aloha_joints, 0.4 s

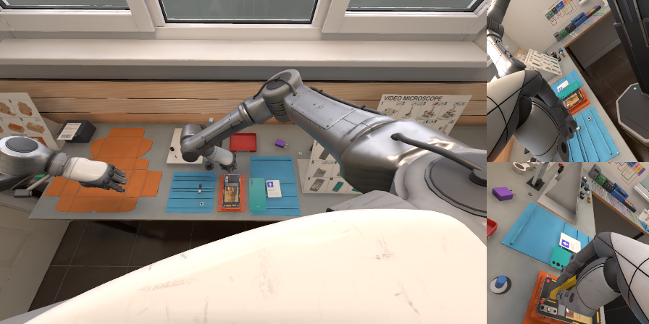R joints 69 17 -100 86 88 -95 -154, 504 -70 120, -1 0 -100, -51 -86 1, 4, tips 17 38 134, 26 58 135, 8 59 135, -11 38 70. L joints 53 79 -88 96 -38 57 67, 452 300 273, -6 -16 -98, 31 94 -17, 0, tips 23 -48 87, 19 -52 135, 6 -47 80, -11 -44 71. Torso joints 911. Base. Head -18 60. Camera 120 -18 829, 47 -16 -87, -31 -95 0
[0.924, 1.371, -1.531, 1.676, -0.659, 0.994, 1.170, 0.00, 0.023, -0.048, 0.087, 0.019, -0.052, 0.135, 0.006, -0.047, 0.080, -0.011, -0.044, 0.071, 1.211, 0.300, -1.739, 1.494, 1.535, -1.661, -2.687, 0.04, 0.017, 0.038, 0.134, 0.026, 0.058, 0.135, 0.008, 0.059, 0.135, -0.011, 0.038, 0.070, 0.911, 0.000, 0.000, 0.000, -0.315, 1.046]

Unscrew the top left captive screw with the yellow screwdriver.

[0.924, 1.370, -1.532, 1.677, -0.660, 0.993, 1.170, 0.00, 0.023, -0.048, 0.087, 0.018, -0.052, 0.135, 0.006, -0.047, 0.080, -0.011, -0.044, 0.071, 1.140, 0.374, -1.552, 1.375, 1.763, -1.579, -2.264, 0.00, 0.020, 0.055, 0.128, 0.024, 0.050, 0.132, 0.006, 0.048, 0.130, -0.011, 0.038, 0.070, 0.911, 0.000, 0.000, 0.000, -0.313, 1.046]
